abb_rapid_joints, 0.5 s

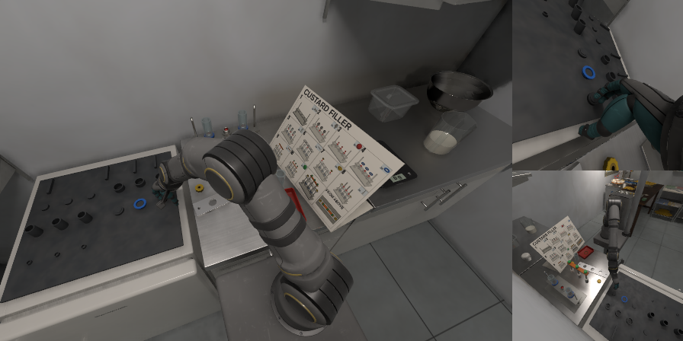R joints -29 35 2 101 21 13 -30, 476 285 44, -6 -5 -100, 75 66 -8, 56, tips 13 5 104, 20 73 105, 6 74 105. Torso joints 595. Base. Head -19 52. Camera 11 134 690, 59 -21 -78, -33 -94 0
MoveAbsJ [-29.0,34.8,2.3,101.4,21.5,12.8,-30.4], vmax, fine, tool0;
g_MoveTo 55.7;
Set_thumb [12.6,5.2,104.3];
Set_index [20.4,73.5,105.3];
Set_middle [5.8,73.6,105.0];
Set_torso [594.5];
Set_base [0.0,0.0,0.0];
Set_head [-19.4,51.5];

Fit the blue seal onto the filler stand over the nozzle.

MoveAbsJ [-37.2,54.3,0.4,70.9,18.7,19.9,-26.5], vmax, fine, tool0;
g_MoveTo 56.3;
Set_thumb [12.6,5.6,104.3];
Set_index [20.5,73.5,105.3];
Set_middle [5.8,73.8,105.0];
Set_base [0.1,-0.1,0.0];
